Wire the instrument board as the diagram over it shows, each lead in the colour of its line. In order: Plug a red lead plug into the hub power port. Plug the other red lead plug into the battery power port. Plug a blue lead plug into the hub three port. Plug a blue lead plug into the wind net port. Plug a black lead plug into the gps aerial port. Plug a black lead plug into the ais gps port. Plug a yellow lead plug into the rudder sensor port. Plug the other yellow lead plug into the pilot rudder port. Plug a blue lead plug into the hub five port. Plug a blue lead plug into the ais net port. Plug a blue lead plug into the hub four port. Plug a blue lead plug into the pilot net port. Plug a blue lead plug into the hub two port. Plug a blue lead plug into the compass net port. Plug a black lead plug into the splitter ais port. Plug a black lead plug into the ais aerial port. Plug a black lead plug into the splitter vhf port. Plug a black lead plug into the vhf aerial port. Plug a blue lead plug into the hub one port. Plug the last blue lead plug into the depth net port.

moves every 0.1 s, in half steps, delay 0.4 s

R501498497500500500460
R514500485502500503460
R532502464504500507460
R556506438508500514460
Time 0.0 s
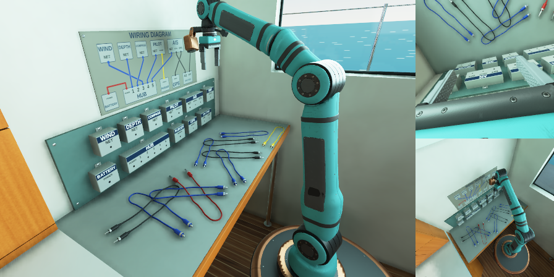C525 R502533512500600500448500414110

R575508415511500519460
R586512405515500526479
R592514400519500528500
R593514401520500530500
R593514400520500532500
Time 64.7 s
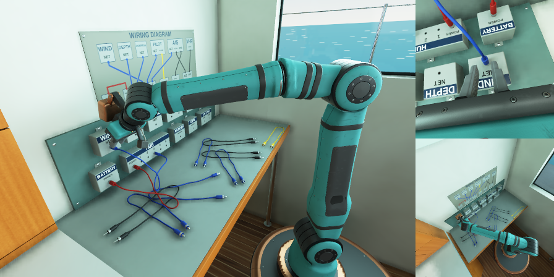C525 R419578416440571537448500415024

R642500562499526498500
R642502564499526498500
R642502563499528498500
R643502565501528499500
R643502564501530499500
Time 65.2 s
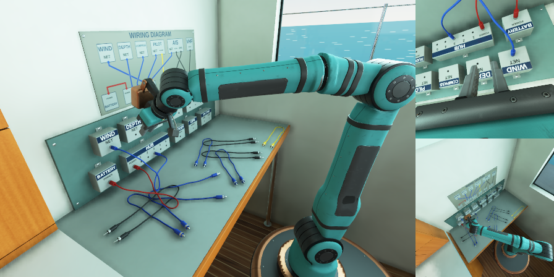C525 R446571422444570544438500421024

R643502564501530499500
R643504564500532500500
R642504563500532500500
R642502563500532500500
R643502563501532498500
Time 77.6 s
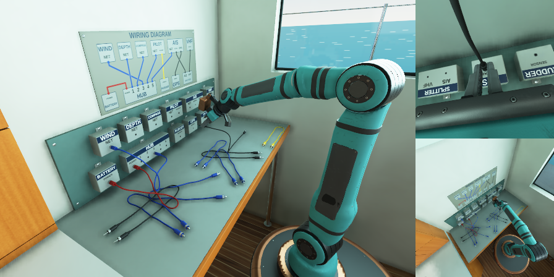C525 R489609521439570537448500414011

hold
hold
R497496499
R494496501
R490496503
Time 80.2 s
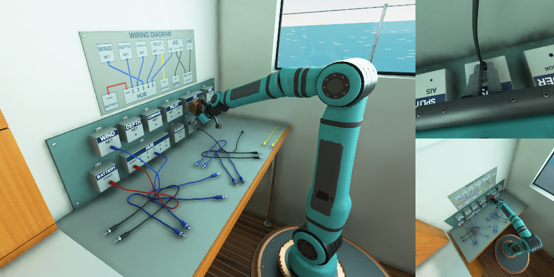C525 R478615527440572536448499414011

R501498497500500500512
hold
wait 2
R512486493501500502500
R529466482
R553442468504502502500
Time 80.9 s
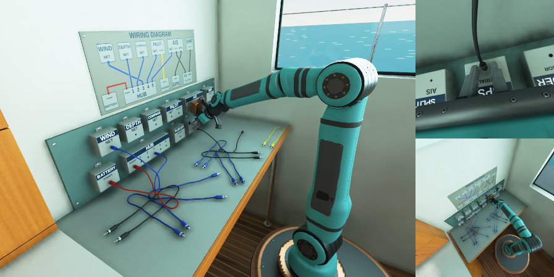C525 R478615527440572536448499414023

R575424457503508501500
R593418449503518501500
R605418445500532500500
R612424444500542500500
R617428443500550500500
R620434444500554500500
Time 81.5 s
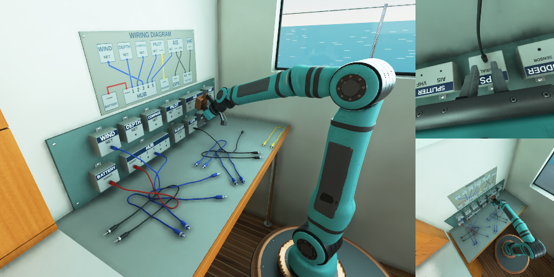C525 R486606522440570538447500415023

R625436444500558500500
R625438444501560499500
R629438444501562498500
R629438444501560498500
R628436445500556500500
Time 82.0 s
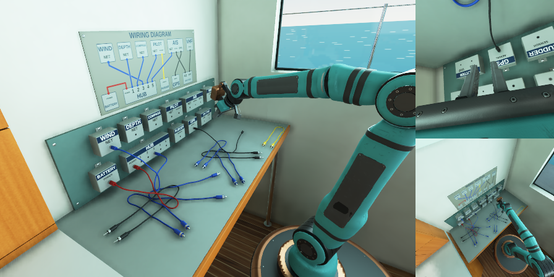C525 R509592511453570554424499435023

R619442448498548499500
R605450457499538497500
R576464467499526498500
R545478482
hold
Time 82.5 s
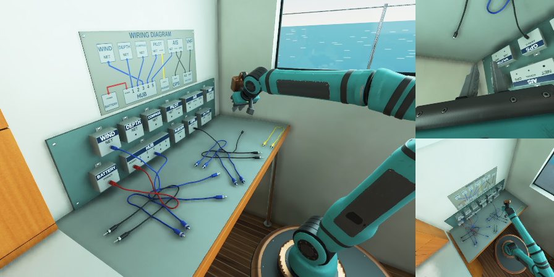C525 R534580500478570568405499470023

hold
hold
hold
hold
R502500500
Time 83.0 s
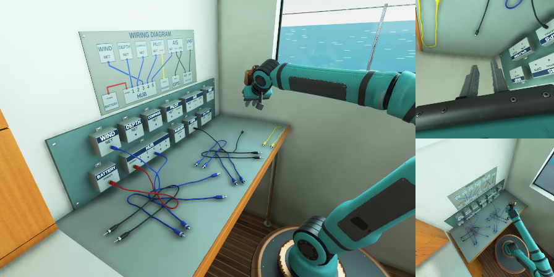C525 R546574495488571570401500484023

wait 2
R499516520500508500500
R497532544500516500500
R493554570500526500500
R493566586502534500500
R491576592502542500500
R492582592502546500500
R491588588500548500500
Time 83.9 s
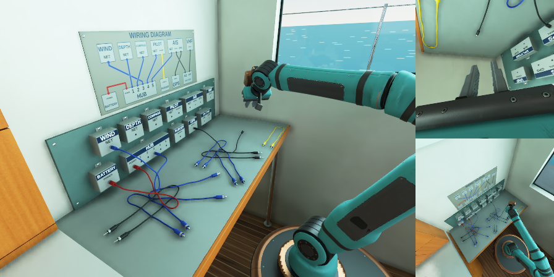C525 R546576497491571570401500487023

R493590583500548500500
R495596578500546500500
R495596571502540500500
R497584557501530498500
R497566541
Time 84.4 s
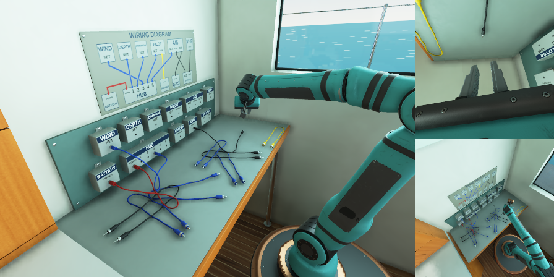C525 R544592515510571570401500514023

R499538524500508500500
hold
hold
R501498497
hold
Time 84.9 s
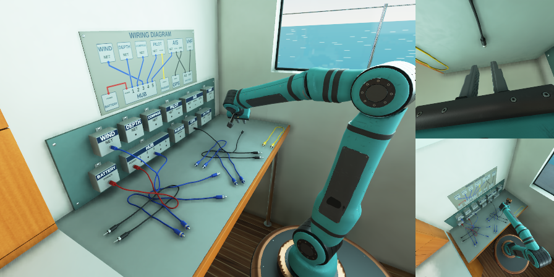C525 R543610529528570565408500539023

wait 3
R501496497
hold
hold
R507514510
R513534525
R520558539500502500500
R521574543
R517572534
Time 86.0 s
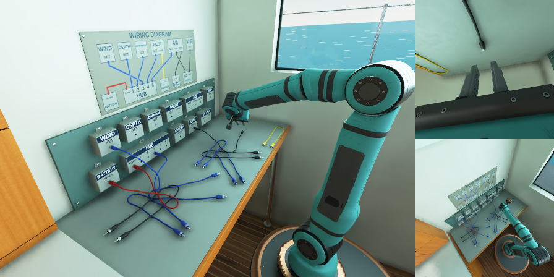C525 R542612530528571565408500540023

R512560521
R506536508
hold
hold
R501498497500500500477
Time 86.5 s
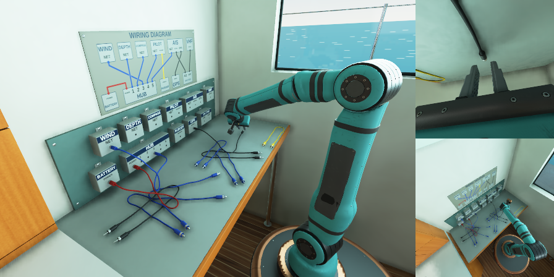C525 R545623537529571565409500541023

hold
hold
hold
hold
hold
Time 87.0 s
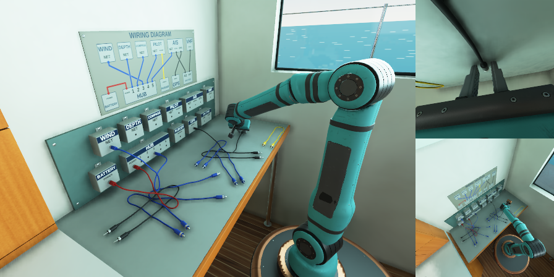C525 R546628538529571565409500541019

R490472498500498500500
R479444498500494500500
R464416499500476500500
R455404498502456499500
R450406499502440499500
R448414496503434501500
R446424497500432502500
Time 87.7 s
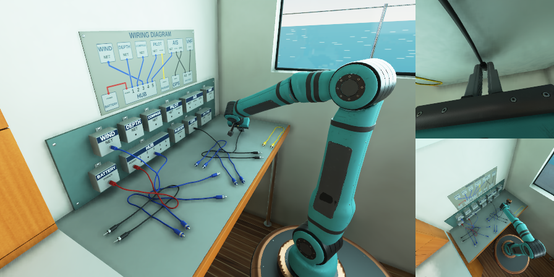C525 R544623538528571565408500539011

R445432496500430502500
R446436495500430502500
R446440496502430502500
R444442494502432502500
R444446495501432502500
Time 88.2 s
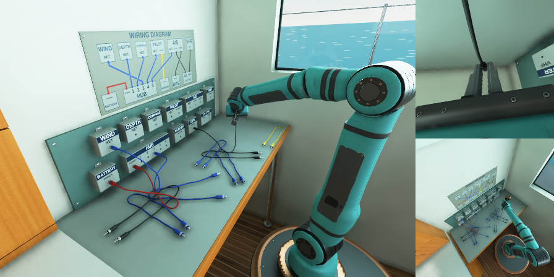C525 R535608538504571571400501505011

R439446494501432503500
R436446495501432503500
R428444498501432503500
R421446501500432503500
R406450512502438501500
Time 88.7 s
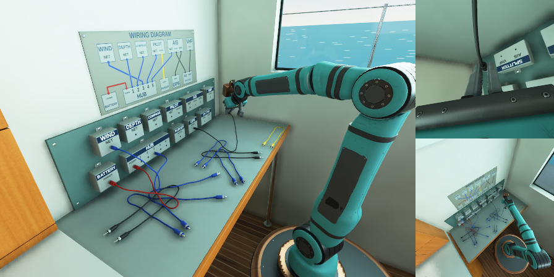C525 R523595537468571563411500455011

R395458522501450501500
R401474527500466500500
R419490528498482501500
R451498520
hold
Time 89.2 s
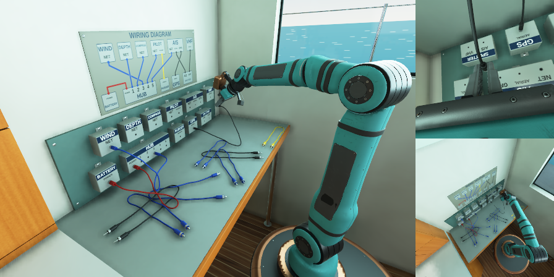C525 R507585538444570544439501421011

hold
hold
hold
hold
hold
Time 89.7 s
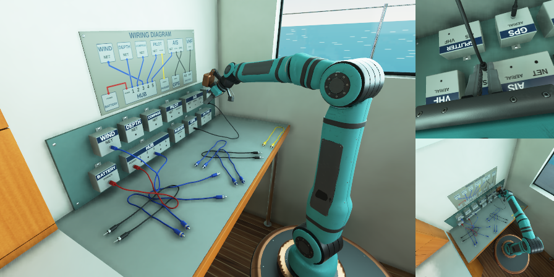C525 R495584543439570536449500414011

R497496499
R491496501
R488496503
R486496504
R489496504
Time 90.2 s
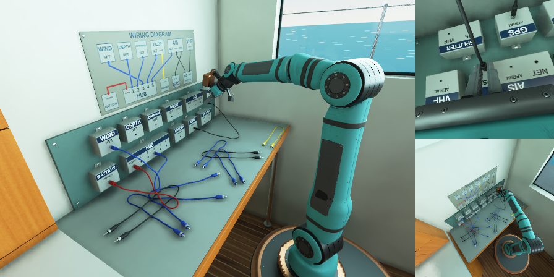C525 R495584543439570537448500414011

R489496504
R489498504
R487498505
R487498505
R485498507
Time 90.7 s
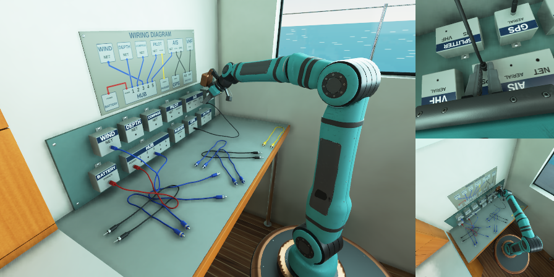C525 R492583544439570537449500414011

R485498507
R482500509
R480502510
R480502510
R501498497500500500500
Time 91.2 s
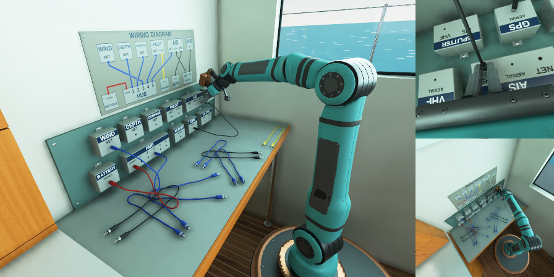C525 R490584545439571536448500414011

hold
hold
hold
hold
hold
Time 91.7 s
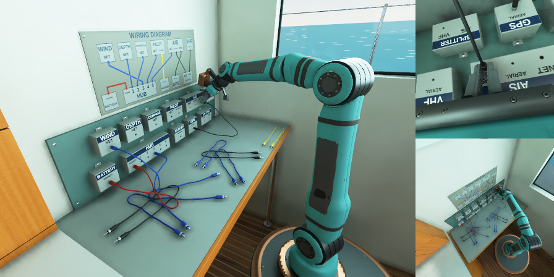C525 R489584546440571536448500414011

hold
hold
hold
R499498498501500502512
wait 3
R511486491
R526468482501500502500
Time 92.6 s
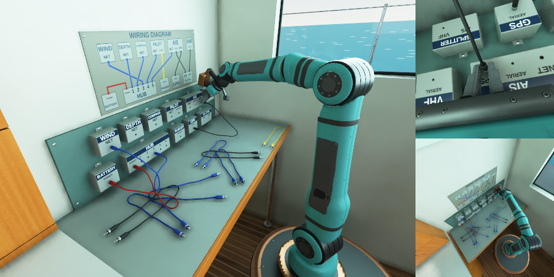C525 R489584546440571536448500414022

R546448463504498502500
R561436442503494501500
R570438418501486502500
R569450401500476500500
R568466388500466500500
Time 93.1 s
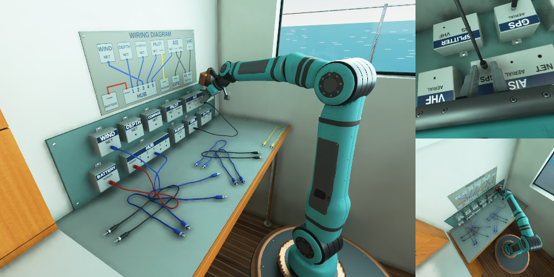C525 R491582545439570536448500414023

R560482378500458500500
R556492373499454498500
R553502367499450498500
R551504366499448498500
R551506366498446500500
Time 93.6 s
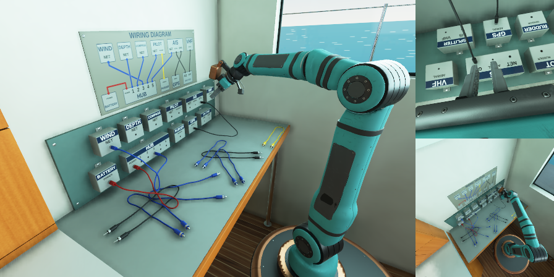C525 R504572528434570529460500408023

R549506365498446500500
R549508364498446500500
R550508365500450498500
R550508364498452498500
R547506375498460498500
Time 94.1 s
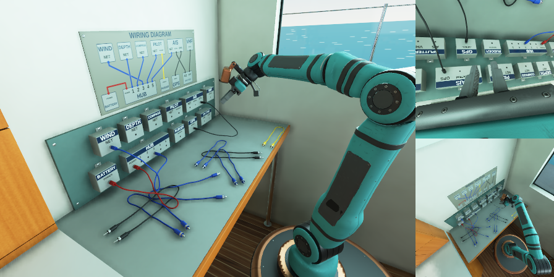C525 R515572502429570505494501400023

R541506394498468500500
R531504423498478500500
R519504455
R509500480
hold
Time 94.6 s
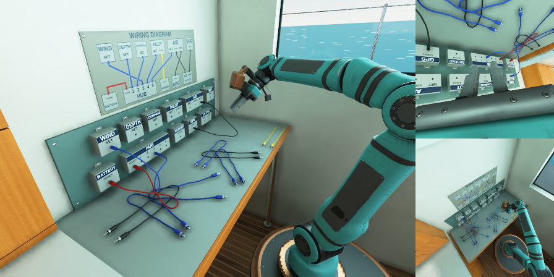C525 R524574476431570482526501403023

hold
hold
R523508512500496500503
R546516526501492498500
R574530543501486498500
R592536552500482500500
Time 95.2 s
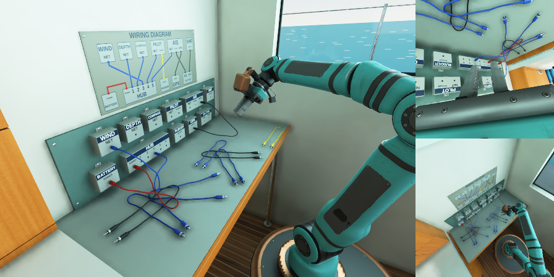C525 R527574468433570477532500405023

R602540558500478500500
R607542561500476500500
R606544561501474498500
R606548561501474498500
R604554560501472498500
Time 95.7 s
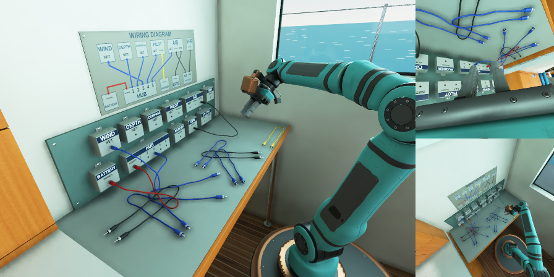C525 R538579475435570472539500408026

R600562558500472500500
R595570555500472500500
R591578550498474499500
R584586547500476497500
R579590542500480497500
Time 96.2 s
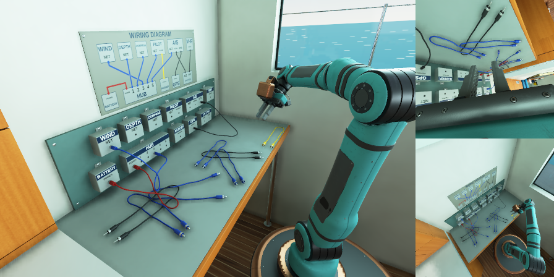C525 R559589487440571461555501416026

R562582535501484498500
R548564524
R527538512
R513518504
hold
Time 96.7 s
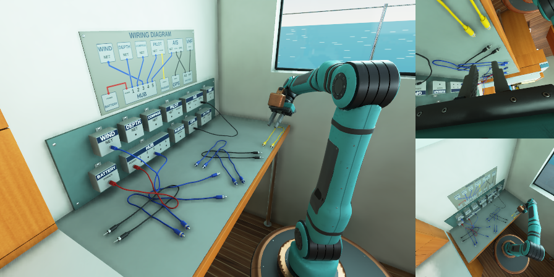C525 R576605498448570452568500426026

hold
hold
R497510489500492500500
R491522480500484500500
R486536472500474500500
R484542469500468500500
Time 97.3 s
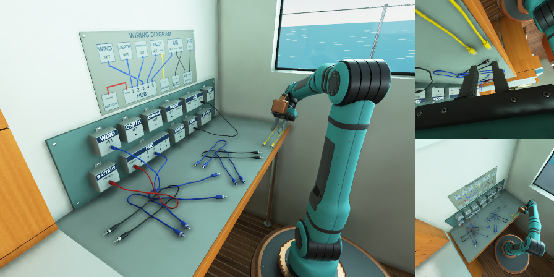C525 R580612500449571451570500428026

R483552467500466500500
R486558467500468500500
R488556474
R494546484
R497528492
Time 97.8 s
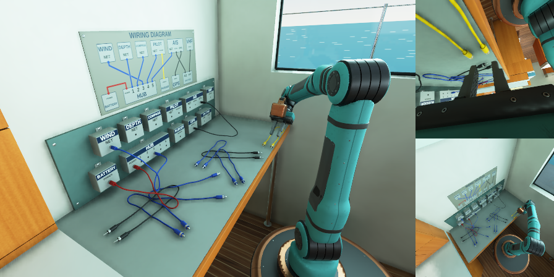C525 R579617497455571445578500437026

R500514496
hold
R501498497500500500474
hold
hold
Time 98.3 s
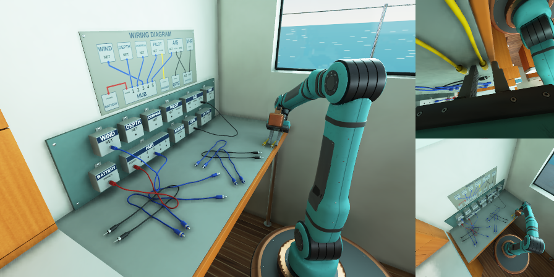C525 R577627493463570439586500448026

hold
hold
hold
R496470498
R490436499502504499500
R485396498502512499500
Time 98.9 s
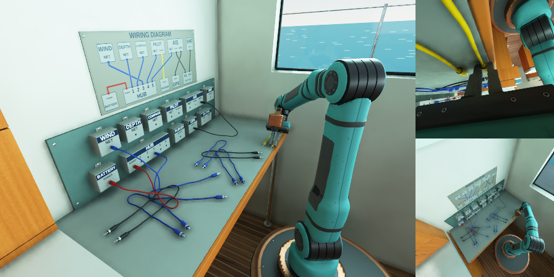C525 R577628493463570439586500448011

R480372498500522500500
R477358498500532500500
R473354499498538501500
R459356498500544500500
R441366497500548503500
R412388497501550501500
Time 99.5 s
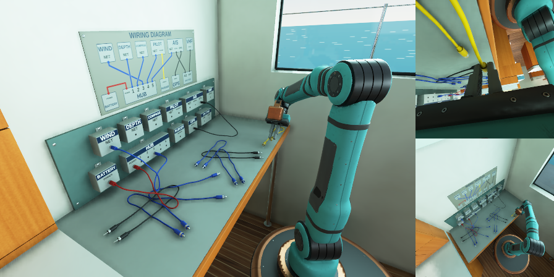C525 R574615493461571442583500444011

R385416497500554503500
R364450495500556503500
R354478495500558503500
R350500494501558503500
R351508495501560503500
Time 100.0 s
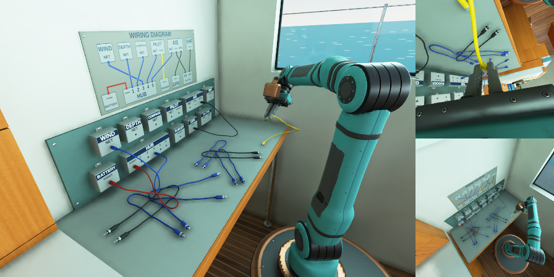C525 R565588493446571455563499422011

R351514496501560503500
R353514496501560503500
R351516496502558502500
R353516496502556502500
R354516498502554502500
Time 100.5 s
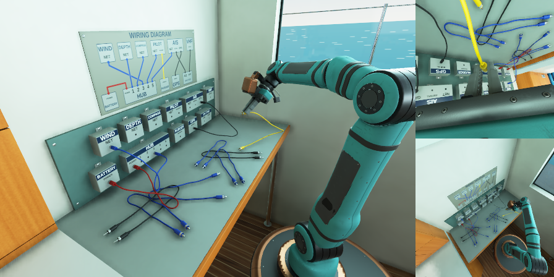C525 R537583492433571479530499404011

R356520499502552502500
R358530501500550502500
R363544505500548502500
R371562510500544502500
R383580515503540501500
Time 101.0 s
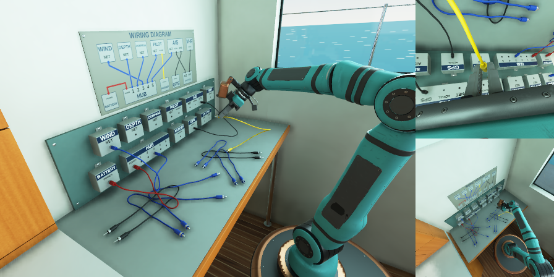C525 R507586492430571506491500400011

R397598522503532501500
R415608525503526501500
R436600523500516500500
R456580520
R477548511
